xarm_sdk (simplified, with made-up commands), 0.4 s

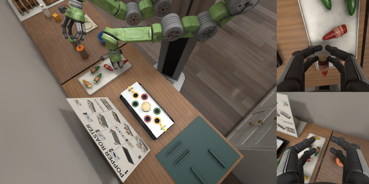R 463 -483 1136, 70 -1 -71, -2 -100 0, 40, tips 18 -27 146, 18 28 147, -18 28 147, -18 -28 146. L 402 -291 917, 6 -5 -100, -57 -82 0, 5, tips 18 12 144, 18 -9 142, -18 -19 146, -18 20 146. Base. Camera 769 95 1674, -32 -20 -93, -46 89 -3
right.set_servo_cartesian([462.6, -482.9, 1136.2, -179.7, -44.8, -1.5])
right.set_gripper_position(266)
right.move_thumb(18.4, -27.5, 146.3)
right.move_index(18.4, 28.0, 146.5)
right.move_middle(-18.4, 28.1, 146.5)
right.move_ring(-18.4, -27.7, 146.5)
left.set_servo_cartesian([402.3, -290.9, 917.1, 179.8, -4.5, -34.7])
left.set_gripper_position(36)
left.move_thumb(18.4, 12.5, 143.5)
left.move_index(18.4, -8.8, 142.1)
left.move_middle(-18.4, -19.1, 146.0)
left.move_ring(-18.4, 19.9, 145.9)
base.move(0.0, 0.0, 0.0)

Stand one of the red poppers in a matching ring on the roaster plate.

right.set_servo_cartesian([462.4, -482.9, 1136.3, -179.7, -44.8, -1.6])
right.set_gripper_position(268)
right.move_thumb(18.4, -27.7, 146.3)
right.move_index(18.4, 28.3, 146.6)
right.move_middle(-18.4, 28.3, 146.6)
right.move_ring(-18.4, -28.0, 146.5)
left.set_servo_cartesian([409.2, -277.2, 989.0, 180.2, -7.0, -34.3])
left.set_gripper_position(35)
left.move_thumb(18.4, 12.3, 143.5)
left.move_index(18.4, -8.1, 142.3)
left.move_middle(-18.4, -8.5, 142.4)
left.move_ring(-18.4, 9.2, 142.3)
